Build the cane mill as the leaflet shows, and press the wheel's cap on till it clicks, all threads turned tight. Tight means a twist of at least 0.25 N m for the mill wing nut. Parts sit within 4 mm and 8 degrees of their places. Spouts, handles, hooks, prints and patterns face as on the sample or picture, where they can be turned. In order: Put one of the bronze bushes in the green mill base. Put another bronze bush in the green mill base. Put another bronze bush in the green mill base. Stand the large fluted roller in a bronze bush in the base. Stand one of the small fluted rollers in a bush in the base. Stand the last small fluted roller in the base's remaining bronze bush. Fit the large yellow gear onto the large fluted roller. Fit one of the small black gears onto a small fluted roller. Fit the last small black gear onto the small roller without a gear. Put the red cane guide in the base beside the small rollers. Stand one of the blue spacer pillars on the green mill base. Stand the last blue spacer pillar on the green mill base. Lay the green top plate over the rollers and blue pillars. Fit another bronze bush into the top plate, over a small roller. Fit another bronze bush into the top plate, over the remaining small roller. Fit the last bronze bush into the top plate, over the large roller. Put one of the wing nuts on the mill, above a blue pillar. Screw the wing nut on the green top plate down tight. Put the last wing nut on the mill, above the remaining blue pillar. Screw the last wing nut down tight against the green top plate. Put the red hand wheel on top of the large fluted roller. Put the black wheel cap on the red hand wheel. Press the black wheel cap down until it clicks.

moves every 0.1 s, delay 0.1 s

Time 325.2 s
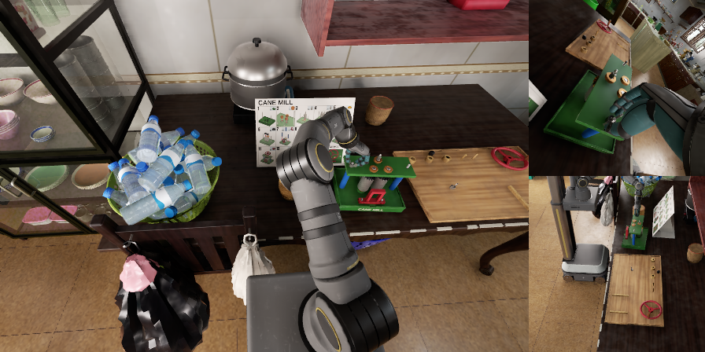C552 R579657382500599513594505466019t510522604i517553606m504555605e519587315

R500500498500514502500t509507499m499493498
R500500498500511502500t510508499
R500500498500509502500t511509499
R500500498500509502500m498492498
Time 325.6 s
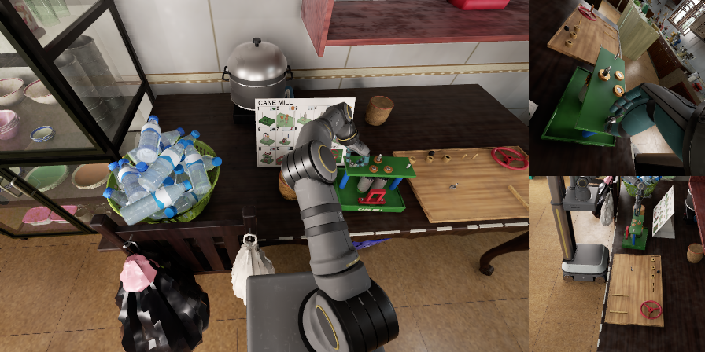C552 R579657382500599513589506454020t509522605i517553606m504556606e522590317

R500500498500509502500t512510499
R500500498500510502500t512510498
R499501497500510503500t513511497m499492497
R499501497500510503500t513512497m499491497
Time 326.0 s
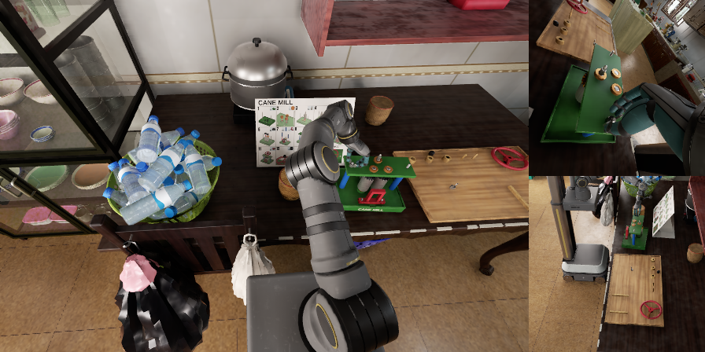C552 R579657382500599513584507446020t509522605i517553606m504555606e524591318

R499501498500509503500t514512497
R499501498500510502500t514513497m499491497
R499501498500510502500t515513496
R499501498500510502500t515514496m499490496
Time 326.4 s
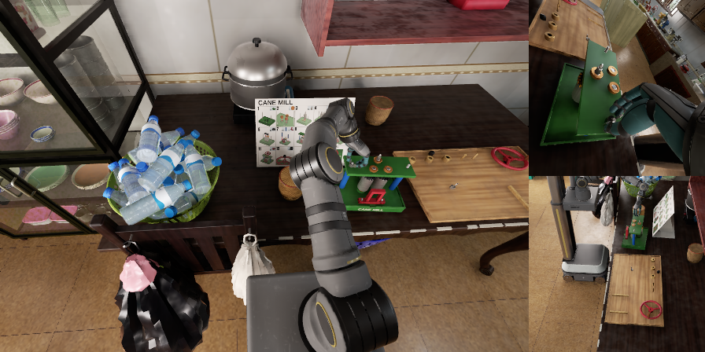C552 R579657382500599513579508439020t509522605i517553606m504555606e526593319

R500499500500499500500t516514495
Rt516515495m498490496
Rt517516495m498490496
Rt517515495
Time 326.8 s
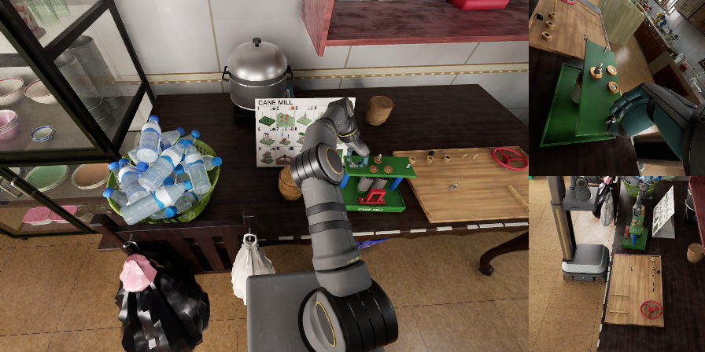C552 R579657382501599512579507439019t510523605i517553606m503555606e526593320

R500499499t517516494m499489495
Rt517514495i500503500m499491496
R500499499500499501500t518510495i500506500m499495496
R500499499500496501500
R499499498500490500500t518509495m499496496
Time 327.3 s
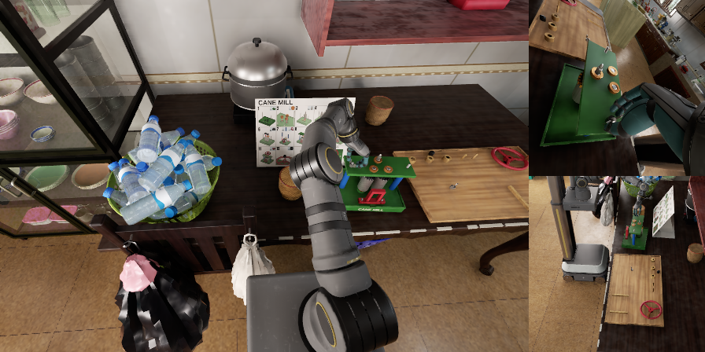C552 R579657382501599512580507440020t510523604i517556606m503556605e526593319

R499498498501486500500t518509495m499496497
R499494498501482500500t517508496m499497498
R499490498501481499500t516507497
R500483499500482499500t513506497m499498499
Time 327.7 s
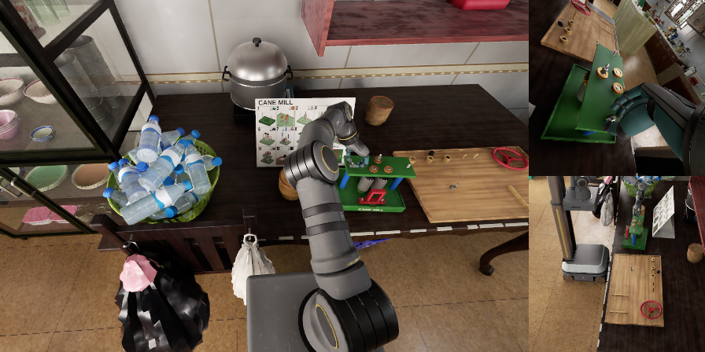C552 R579657382499599513590507456022t518523603i517559606m503557604e521587316

R501479499500484498500t510506498
R500480499499485499500t498499501m499498500
R499484498499484499500t487493504m501503502
R499489497499482500500t485492503m501504502
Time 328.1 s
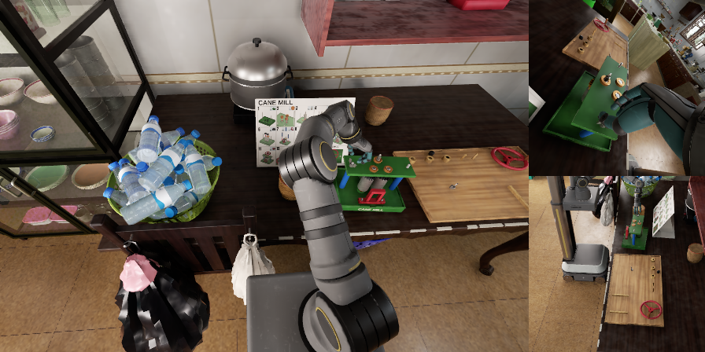C552 R579652382498599513596505472016t528528601i517559606m502555603e519582313

R499494497499479500500
R498497497499478500500m501502501
R498498497499477499500t498498500
R498499496499477499500
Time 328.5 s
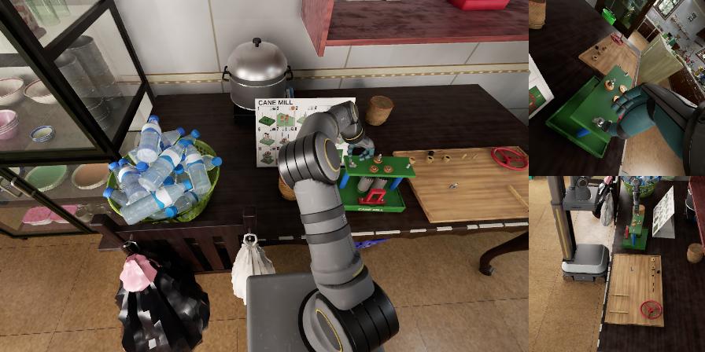C552 R578649381496599511600505495026t514520604i517559606m503558605e519576309

R498499496499476499500
R499499496499476500500
R499499496500476500500
R499498496500477499500
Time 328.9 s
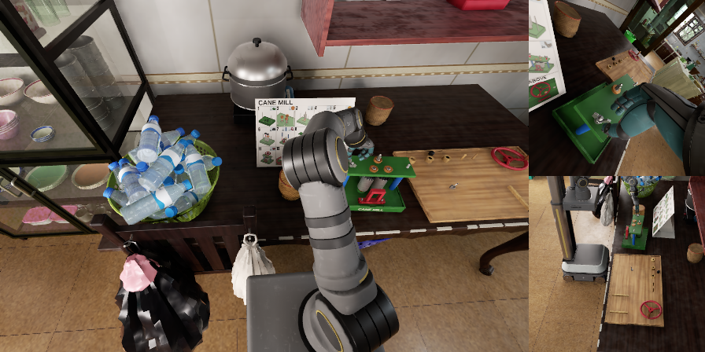C552 R577649379494600508597504525027t513519604i517559606m503559605e521568303

R498498497500477499500
R498499497499477499500
R499499496499476499500
R499499496499476499500
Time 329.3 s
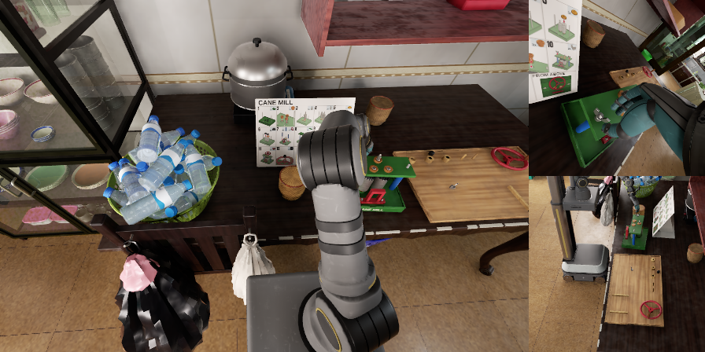C552 R577648378493600506587503550027t513519604i517559606m503559605e526563299

R498499496500476499500
R498499497500477499500
R498499497500477499500
R498498497500478499500
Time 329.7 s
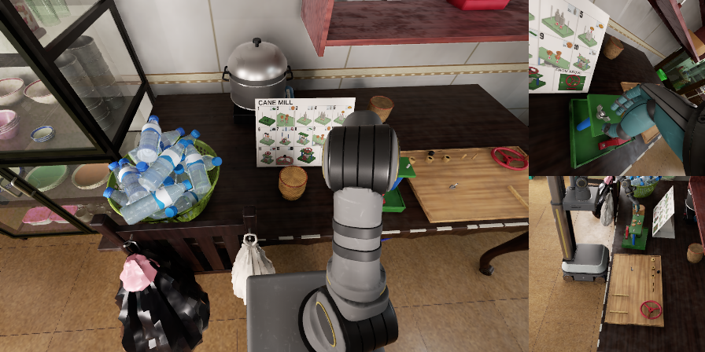C552 R576648377493600503570502572027t513519604i517559606m503559605e534559295

R498498497500479499500
R499498498500483499500
R499498498500487500500
hold
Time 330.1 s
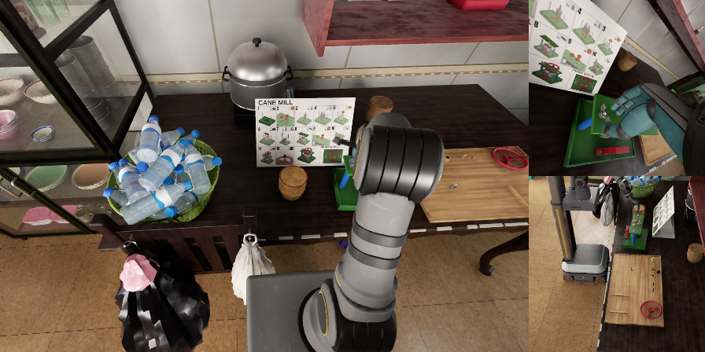C552 R575648376494600502553501585027t513519604i517559606m503559605e541557292

hold
hold
hold
hold
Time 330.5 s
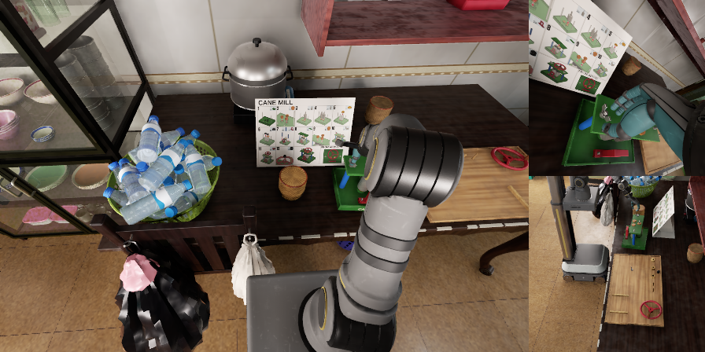C552 R575648376494600502548502588027t513519604i517559606m503559605e544556290

B500498500
B500493500
B501485500
B502476501
B502468501
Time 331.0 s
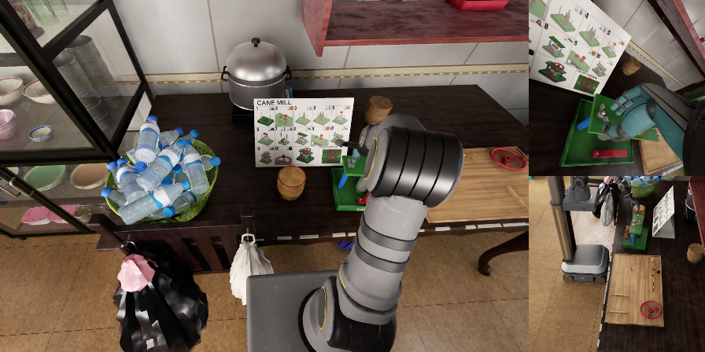C552 R575646386494600502549501587027t513519604i517559606m503559605e544555301

B502460501
B503454501
B503447501
B504442501
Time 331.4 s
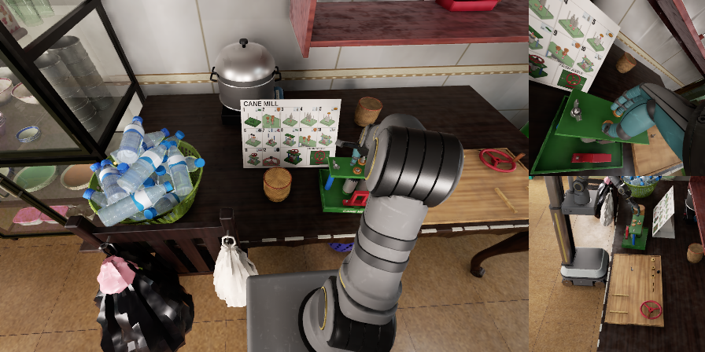C552 R574646380494600502549502587027t513519604i517559606m503559605e543555295

B504436501
B504433501
B504429501
R501500500 B504427502
